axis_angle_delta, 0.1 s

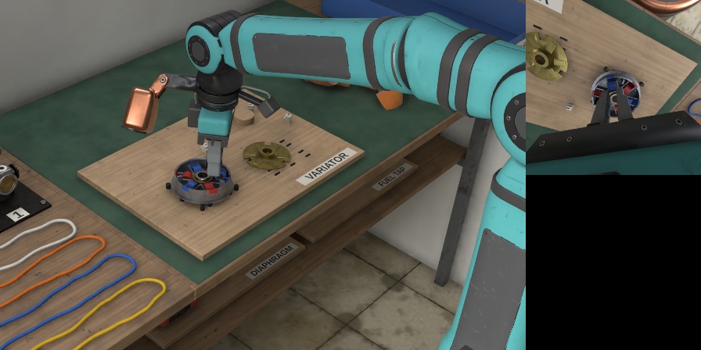R 579 -59 63, 0 0 -100, -56 83 0, 13. Camera -175 846 893, 48 -66 -58, -78 -63 7

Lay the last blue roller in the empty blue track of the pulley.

position: 0.0 0.1 -0.3; gripper: 0.0
